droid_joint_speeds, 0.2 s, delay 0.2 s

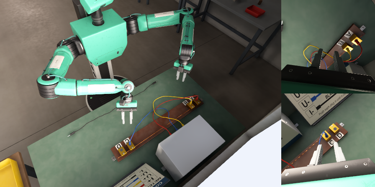R joints 110 29 -110 103 66 -87 -72, 676 -173 179, 54 -35 -76, -55 -83 -1, 31. L joints 109 60 -103 107 96 -74 -20, 602 300 166, 23 -16 -96, 90 41 15, 31. Torso joints 538. Base. Camera 1062 -357 1088, -46 32 -83, 56 83 1

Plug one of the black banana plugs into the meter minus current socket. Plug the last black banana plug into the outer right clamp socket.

[0.08, 0.42, -0.12, 0.43, 0.05, -0.29, 0.45, 0.72, 0.11, -0.33, -0.10, 0.33, -0.07, -0.41, 0.37, 0.72, 0.001, 0.000, 0.000, 0.00]
